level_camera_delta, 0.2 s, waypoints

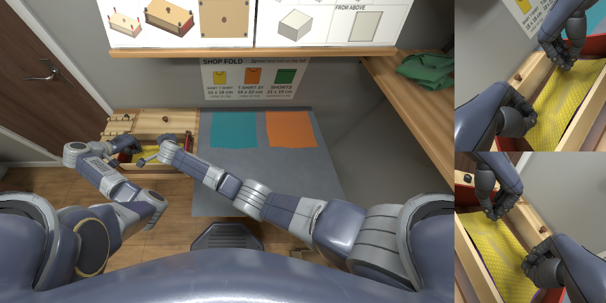R -269 654 380, -7 99 13, -48 -15 86, 0, tips 15 47 122, 23 52 125, 5 50 125, -13 51 122, -28 53 109. L -407 654 377, 7 99 14, -44 16 -88, 0, tips 14 -45 123, 19 -53 126, 3 -49 124, -13 -51 122, -28 -53 110. Base. Head 0 60. Camera 725, 0 87 50, 100 0 0

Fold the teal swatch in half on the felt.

R497513502503497502500t501504498i498496498m499498499r500500500l500500500 L502513502503502498500t502500500i502503499m501500500r500500500l500500500 B500500500
